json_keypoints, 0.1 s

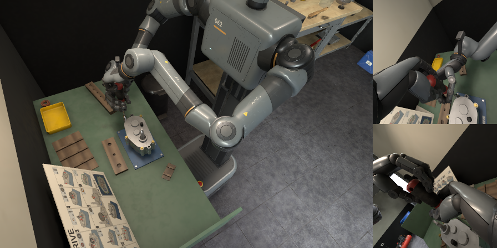R 464 -177 1084, -19 98 0, 98 19 0, 5, tips 17 36 124, 24 58 124, 6 57 124, -14 58 121. L 469 -200 1139, 0 1 -100, -56 83 1, 26, tips 17 -26 123, 26 -69 124, 6 -68 124, -13 -41 63. Base. Camera 698 392 1807, -42 -39 -82, -77 62 10
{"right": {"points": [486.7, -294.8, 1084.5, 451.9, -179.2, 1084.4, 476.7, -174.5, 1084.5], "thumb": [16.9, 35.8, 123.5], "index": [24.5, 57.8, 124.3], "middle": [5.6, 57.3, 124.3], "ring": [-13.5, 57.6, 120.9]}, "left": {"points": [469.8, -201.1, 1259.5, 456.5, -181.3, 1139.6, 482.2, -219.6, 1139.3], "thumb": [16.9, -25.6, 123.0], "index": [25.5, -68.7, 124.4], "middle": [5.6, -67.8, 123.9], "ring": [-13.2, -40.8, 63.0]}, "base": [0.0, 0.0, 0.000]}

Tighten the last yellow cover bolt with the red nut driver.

{"right": {"points": [487.3, -294.5, 1084.5, 452.5, -178.9, 1084.5, 477.2, -174.2, 1084.5], "thumb": [17.0, 35.9, 123.5], "index": [24.4, 57.6, 124.2], "ring": [-14.0, 57.6, 120.8]}, "left": {"points": [471.0, -199.9, 1259.5, 468.5, -184.1, 1139.6, 472.6, -215.0, 1139.5], "thumb": [17.8, -36.4, 120.5], "index": [24.5, -60.7, 122.8], "middle": [5.6, -61.9, 122.3], "ring": [-13.2, -40.8, 60.3]}}
